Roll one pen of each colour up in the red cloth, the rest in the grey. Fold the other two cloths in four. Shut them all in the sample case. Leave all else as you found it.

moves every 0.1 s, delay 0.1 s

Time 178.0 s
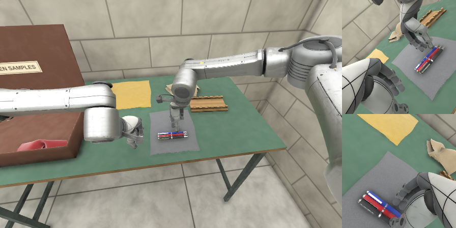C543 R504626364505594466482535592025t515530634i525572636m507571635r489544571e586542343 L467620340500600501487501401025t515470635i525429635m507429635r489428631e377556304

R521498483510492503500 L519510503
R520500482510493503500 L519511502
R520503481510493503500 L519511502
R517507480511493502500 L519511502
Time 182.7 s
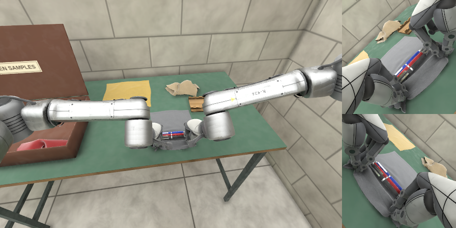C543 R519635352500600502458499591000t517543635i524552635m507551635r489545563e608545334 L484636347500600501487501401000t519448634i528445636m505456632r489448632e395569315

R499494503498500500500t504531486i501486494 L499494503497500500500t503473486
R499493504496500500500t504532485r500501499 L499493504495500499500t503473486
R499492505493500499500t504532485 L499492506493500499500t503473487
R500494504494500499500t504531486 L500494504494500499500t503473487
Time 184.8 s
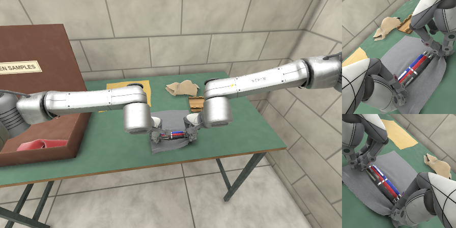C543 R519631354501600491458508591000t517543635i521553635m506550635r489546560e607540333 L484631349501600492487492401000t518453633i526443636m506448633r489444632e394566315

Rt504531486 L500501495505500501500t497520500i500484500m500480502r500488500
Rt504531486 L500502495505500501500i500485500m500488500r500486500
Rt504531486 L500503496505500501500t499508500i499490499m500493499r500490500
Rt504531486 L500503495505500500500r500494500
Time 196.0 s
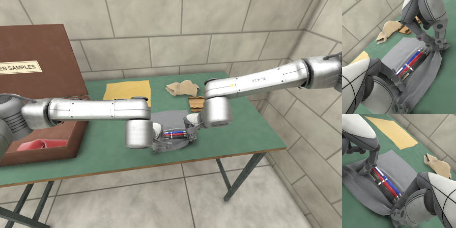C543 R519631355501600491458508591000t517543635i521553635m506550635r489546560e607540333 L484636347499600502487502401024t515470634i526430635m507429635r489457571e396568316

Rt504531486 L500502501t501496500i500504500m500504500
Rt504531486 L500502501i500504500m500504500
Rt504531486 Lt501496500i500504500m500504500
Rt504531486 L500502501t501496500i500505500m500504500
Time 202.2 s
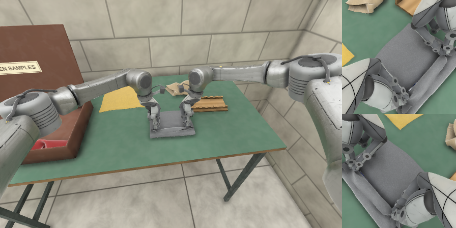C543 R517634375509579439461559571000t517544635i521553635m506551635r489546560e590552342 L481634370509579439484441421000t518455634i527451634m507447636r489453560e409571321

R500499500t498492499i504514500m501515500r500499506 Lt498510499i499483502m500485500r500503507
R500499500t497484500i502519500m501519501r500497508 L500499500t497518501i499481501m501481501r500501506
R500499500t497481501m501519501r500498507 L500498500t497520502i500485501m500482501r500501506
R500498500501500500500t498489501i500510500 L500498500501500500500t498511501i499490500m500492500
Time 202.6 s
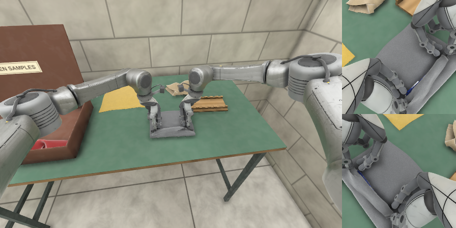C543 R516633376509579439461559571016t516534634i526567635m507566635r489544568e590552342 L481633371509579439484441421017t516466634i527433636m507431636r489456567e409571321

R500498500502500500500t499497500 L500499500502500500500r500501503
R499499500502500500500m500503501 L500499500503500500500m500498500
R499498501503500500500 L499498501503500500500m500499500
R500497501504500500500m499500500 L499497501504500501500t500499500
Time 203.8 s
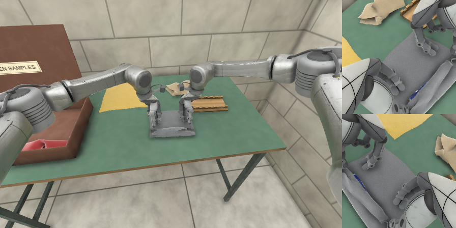C543 R516630380507587451461548579029t515528634i525573636m507573635r489543571e592548341 L480630374507587451485453413029t515472635i526427636m507427635r489457571e406567321

R499494515515500502500 L498495515515500502500
R498498516515500502500e501491499 L498497516515500502500
R497500516515500502500 L498499516516500501500
R498501516515500502500 L498500516516500501500
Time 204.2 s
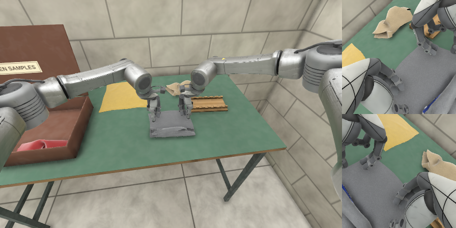C543 R515628387504595471459528587029t515528634i525573636m507573635r489543571e594544340 L479628382504596471486471405028t515472635i526426636m507427635r489457571e404563321

R498503516515500501500 L498504516515500502500
R498506516515500501500 L498506516514500502500
R498508514513500502500 L498508513512500501500
R498508511510500502500 L498508511510500501500
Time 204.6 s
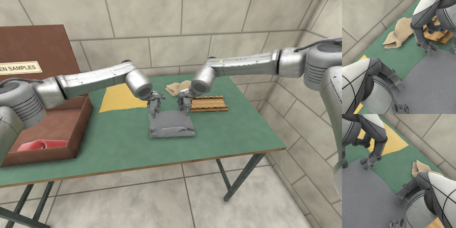C543 R514630395501600491459508591029t515528634i525573636m507573635r489543571e594542340 L478630390501600491487492401028t515472635i526426636m507427635r489457571e403562320

R499506508507500501500 L498507508508500501500
R499504505506500500500 L499505506506500501500
R499503502
hold
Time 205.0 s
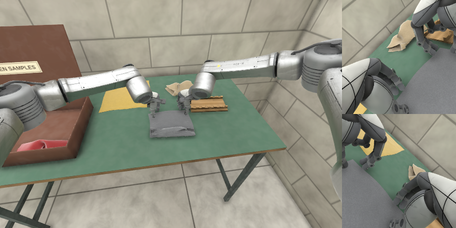C543 R513632399500600501458499591029t515528634i525573636m507573635r489543571e594543340 L477632394499600501487501401028t515472635i526426636m507427635r489457571e403563320

R500500499
hold
R500500499 L500501499
R500504501 L500504499501500500500
R500508502501500500500 L501508499
R500509502 L501509499
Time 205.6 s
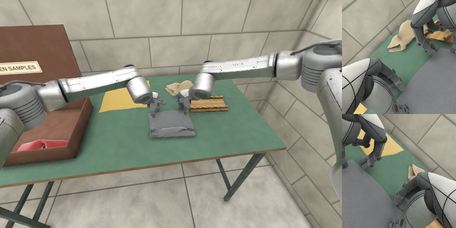C543 R513633400500600502458499591029t515528634i525573636m507573635r489543571e593544341 L477633394499600502487502401028t515472635i526426636m507427635r489457571e403564320

R500507500 L500508499
R500506499 L499506499
R500504498 L500505499
R500503499 L500503499
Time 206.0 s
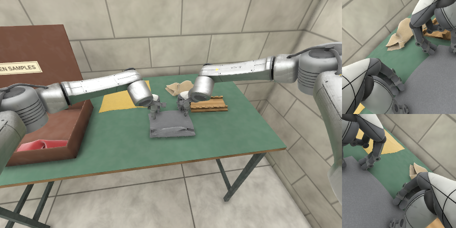C543 R513636400500600502458498591029t515528634i525573636m507573635r489543571e593546341 L477636394499600502487502401028t515472635i526426636m507427635r489457571e403566320

hold
Lt500501500
hold
Rt500501500i500498500m500498500 L500502499t500498500i500503500m500502500
R500501498t501505500i500494500m500495500 L500502498t501495500i500506500m500505500
R500501497m500495500 L500502497i500506500m500505500
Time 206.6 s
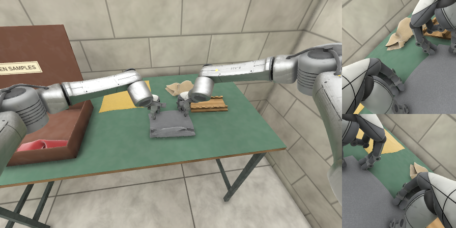C543 R513636401500600502458498591028t515528634i525573636m507573635r489543571e592546341 L477636394499600502487502401028t515471634i526427636m507427635r489457571e403566320

R501502497i500494500m500495500 L499502497t501495500i500506500m500505500
R501502497t501504500i500494500m500495500 L499502496t501495500i500507500m500505500
R501501497i500494500m500495500 Lt501495500i500507500m500505500
R502502497t501504500i500493499m500494499 L499502497t501495500i500508499m500505500
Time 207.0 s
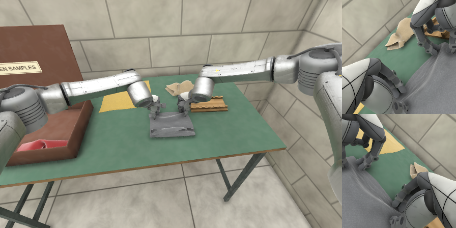C543 R513636400499600502458498591017t516533634i526566636m507566636r489543571e593546341 L477636393499600502487502401016t516466635i526434636m507434635r489457571e403566320

R502502497t501504500i500493499m500494500 L499502496t501495500i500508499m500505500
Rt501504500i500493499m500495500 L498502496t501495500i499508499m500505500
R501501497t501504500i500495500m500495500 L498502497t501495500i499507500m500505500
R501501497t501504500i500495500m500495500 L499502497t501495500i499507499m500506500
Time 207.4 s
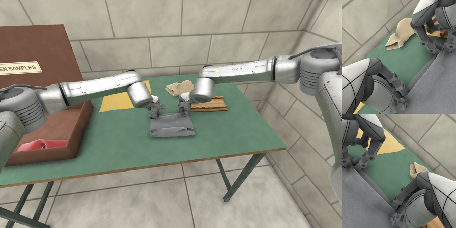C543 R514636399499600502458498591005t516538634i526558635m507559635r489543571e594546341 L477636392500600502487502401002t517460635i526442636m507440636r489457571e402566320

R501501497t501504500i499494499m500495500 L499502496t501495500m500506500
R501502497t501504500m500495500 Lt501494500m500506500
Rt501504501 Lt501497499i499503499m500502499
Rt501505500 L498503498t502484495i497509497m499507496r500500499
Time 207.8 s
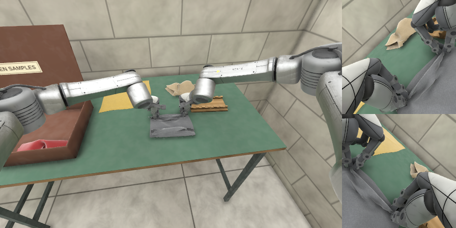C543 R514636398499600502459498591000t517541635i526554636m507554636r489543571e594546340 L477636391500600502487502401000t517457636i527445636m507445637r489457571e402565320

R501502499t500503499i499498499 Lt503473488i495514494m498513492r500500497
Rt502515495i497492497m499491496r500500498 Lt504466484i494517492m498516490
Rt503526489i496486494m498486492r500500497 Lt504467484m499515491r500500497
Rt504533485i495483493m497483490r500500497 Lt504467485r500500497
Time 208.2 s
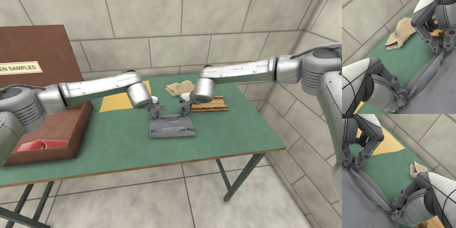C543 R514636398500600502459498591000t517541635i526554636m508554636r489543571e594545340 L477636391500600502487502401000t517456635i527445636m505448635r489457569e402566320

Rt504533485r500500497 L499502500t504468485r500500497
Rt504532485r500500497 Lt504468485i493516493r500500497
Rt504532485i498482492r500500497 Lt504468485r500499497
Rt504532485r500500497 Lt504468485r500499497
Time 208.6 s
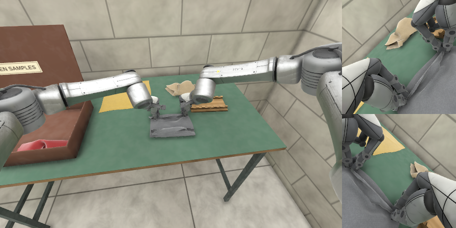C543 R514636398500600502459498591000t517542635i521555636m506552636r489543567e594546340 L477636391500600502487502401000t517455635i527445636m507447635r489457565e402566320

R500501499t504532485r500501497 L499501500t504468485i497520491r500499497
R499498499t504532486r500501497 L500499500t504468485r500499498
R499495499t504532485 L500495499t504468485
R500491498t504532485i494485493r500501498 L500492498501500500500t504468485i495519492r500498499
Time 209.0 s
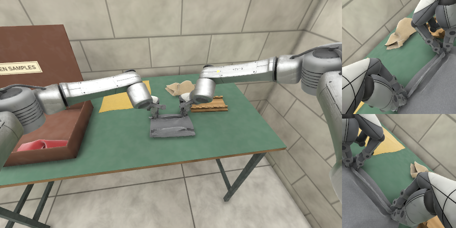C543 R514636398500600502459498591000t517543635i527553635m507552636r489544563e594545340 L477636391499600502487502401000t517456635i525444636m507448635r489455561e402565319

R500489496502500500500t504532485 L500489496502500500500t504468485
R500488494t504532485r500501499 L500488495502500500500t504468485
R501490495502500500500t504532485r500502499 L500490495502500500500t504469485i494510495
R500495497t504532485 L500495497t504469485
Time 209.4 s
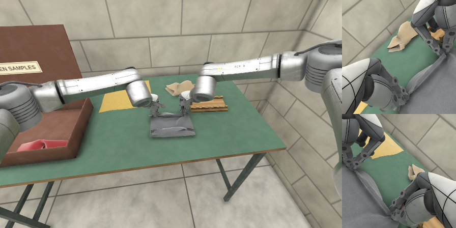C543 R514632396500600504459496591000t517543635i528551635m507552636r489545561e596543339 L477632390499600504487504401000t518455635i527452634m507447635r489453560e401563319

Rt504532485 Lt504469485
Rt504532485 Lt504469485
R500500499t504532485 L500500499t504469485
Rt504532485 Lt504469485
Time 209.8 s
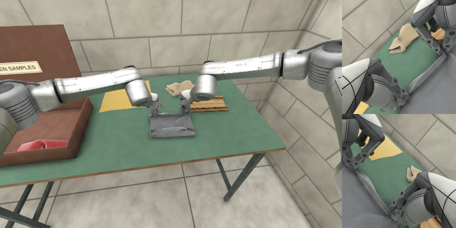C543 R514630396499600505459495591000t517543635i528551635m507552636r489547560e596542339 L477630390499600505487505401000t518455635i527451634m507447635r489453560e400562319

Rt504532485 Lt504469485
Rt504532485 L500500499t504469485
Rt504532485 Lt504469485
Rt504532485 Lt504469485
Rt504532485 L500500499t504469485
Rt504532485 Lt504469485
Rt504532485 L500500499t504469485
R500497496t504532485 L500497496t504469485
R501492493501500501500t504532485 L501492493501500500500t504469485
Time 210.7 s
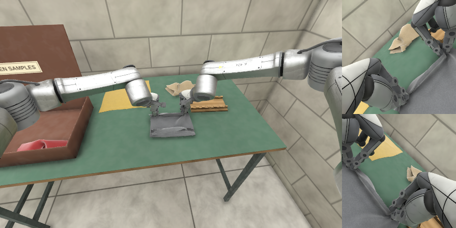C543 R514630396499600505459495591000t517543635i528551635m507552636r489547560e596542339 L477630390499600505487505401000t518455635i527451634m507447635r489453560e400562319

R501487489t504532485 L501488489t504469485
R502485487501500500500t504532485 L501486487501500501500t504469485
R501486484502500500500t504532485 L502486485501500501500t504469485
R502487483t504532485e505488495 L502487483502500500500t504469485
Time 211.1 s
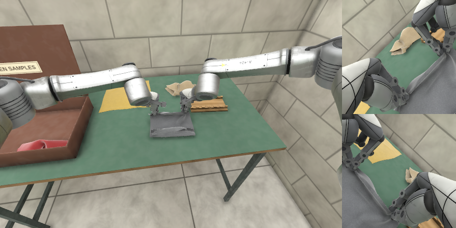C543 R515626392499600506459494591000t517543635i528551635m507552636r489547560e599539337 L478626386499600506487506401000t518455635i527451634m507447635r489453560e398559318

R502489481501500500500t504532485 L502488482502500500500t504469485
R502490481501500500500t504532485 L502490481t504469485
R502491481502500500500t504532485 L502491481501500501500t504469485
R502492480t504532485 L502492481t504469485
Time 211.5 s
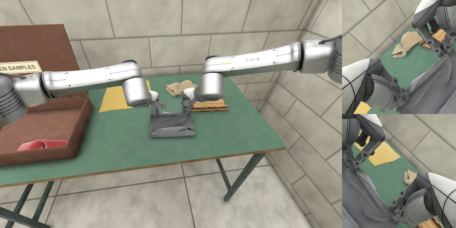C543 R516620385498600509459491591000t517543635i528551635m507552636r489547560e603534335 L479620379499600509487509401000t518455635i527451634m507447635r489453560e396556318

R502495479501500500500t504532485 L502495480501500500500t504469485
R502498478501500500500t504532485 L502498479502500500500t504469485
R502500478501500500500t504532485 L502500479t504469485
R503501478t504532485 L503501479t504469485
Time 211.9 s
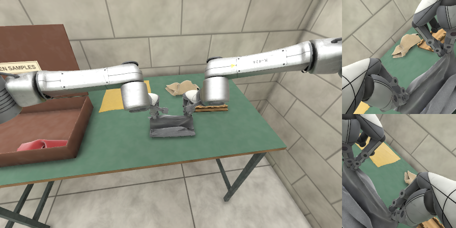C543 R517618377498599511459489590000t517543635i528551635m507552636r489547560e606533333 L480617371498599511487511401000t518455635i527451634m507447635r489453560e395554317

R503504479501500500500t504532485 L503503479t504469485
R502506479t504532485 L502506480501500501500t504469485
R502508480t504532485 L502509481t504469485e501510500
R502510480501500499500t504532485 L502510481501500500500t504469485
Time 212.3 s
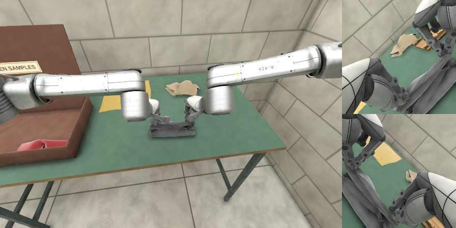C543 R518619368497599512459488590000t517543635i528551635m507552636r489547560e609534331 L482618363498599512487512402000t518455635i527451634m507447635r489453560e394554317

R502512481t504532485 L502512482t504469485
R502513483t504532485 L502513483t504469485
R502515484t504532485 L502515485t504469485
R501516485t504532485 L501516486t504469485
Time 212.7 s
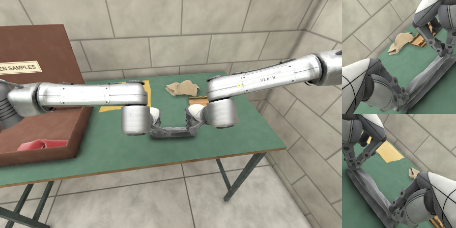C543 R520623361498599513459487590000t517543635i528551635m507552636r489547560e610537332 L483623356498599513487513402000t518455635i527451634m507447635r489453560e395559317

R501515488t504532485 L501515489t504469485
R500514490t504532485 L501514491t504469485
R501511493t504532485 L500511494t504469485
R501509496t504532485 L500509495t504469485
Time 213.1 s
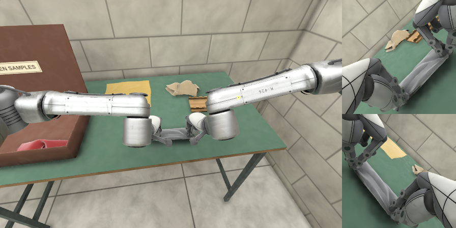C543 R520629356498599513459487590000t517543635i528551635m507552636r489547560e609542332 L483629351498599513487513402000t518455635i527451634m507447635r489453560e395563317

R500505498t504532485 Lt504469485
Rt504532485 Lt504469485
Rt504532485 Lt504469485
Rt504532485 Lt504469485
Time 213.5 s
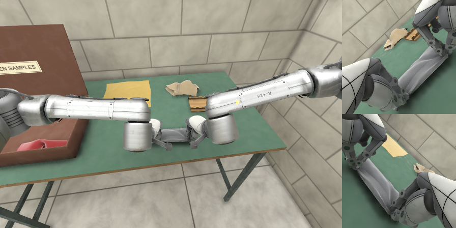C543 R520632355498599513459487590000t517543635i528551635m507552636r489547560e609544333 L483631350498599513487513402000t518455635i527451634m507447635r489453560e396565316

Rt504532485 Lt504469485
Rt504532485 Lt504469485
Rt504532485 Lt504469485
Rt504532485 L499501500t504469485
Rt504532485 Lt504469485
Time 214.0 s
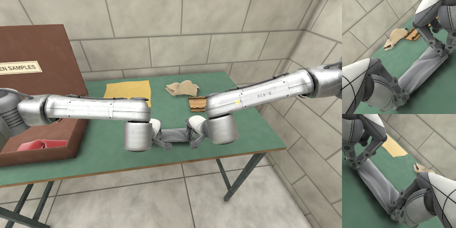C543 R520632355498599513459487590000t517543635i528551635m507552636r489547560e609544333 L483631350498599513487513402000t518455635i527451634m507447635r489453560e396565316

Rt504532485 Lt504469485
Rt504532485 L500501499t504469485
Rt504532485 L500501499501500500500t504469485
R500502499499500500500t504532485 L500502499499500500500t504469485
R500505500497500500500t504532485 L500505500496500500500t504469485
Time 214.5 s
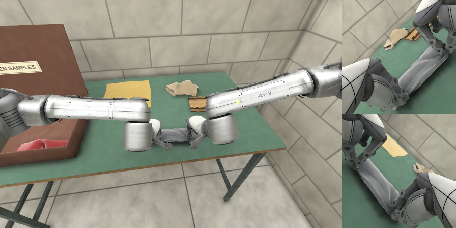C543 R520632355498599513459487590000t517543635i528551635m507552636r489547560e609544333 L483632350498599514487513402000t518455635i527451634m507447635r489453560e395565316

R500508501494500499500t504532485 L499507501494500499500t504469485
R500508502491500499500t504532485e494493503 L499508501492500499500t504469485
R499505502491500499500t504532485 L499506502491500499500t504469485
R500503502491500499500t504532485 L500504502491500499500t504469485
